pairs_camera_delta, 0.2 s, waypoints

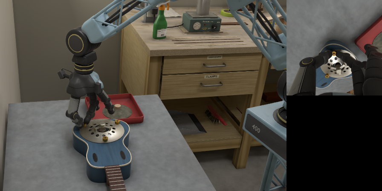R -195 80 1324, -7 89 46, 56 -34 75, 9, tips 0 -18 175, 30 99 174, 0 14 177, -30 107 170. Camera 780, 7 -88 -46

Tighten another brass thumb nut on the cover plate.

position x=+0 y=+2 z=+1 rotation rx=-0.7 ry=+9.0 rz=+4.8 grip=-9 thumb thumb_x=+0 thumb_y=+10 thumb_z=-3 index index_x=+0 index_y=-3 index_z=+1 middle middle_x=+0 middle_y=-13 middle_z=-5 ring ring_x=+0 ring_y=-6 ring_z=+4
